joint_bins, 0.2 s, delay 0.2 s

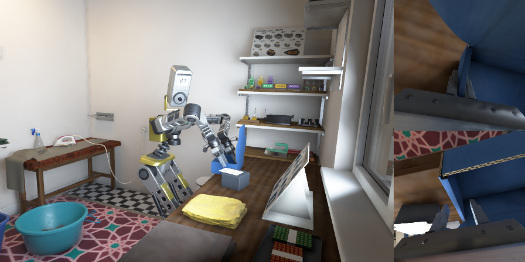R joints 114 24 -124 125 -120 63 -72, 429 -74 70, 53 3 -85, -5 100 1, 49. L joints 90 47 -110 126 -134 73 -87, 442 167 28, 52 3 -85, 6 -100 0, 9. Torso joints 300. Base. Camera 834 -1524 507, -38 91 -16, 92 39 3

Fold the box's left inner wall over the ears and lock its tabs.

136 144 135 122 167 126 134 232 128 124 129 121 131 125 124 0 128 128 128 128
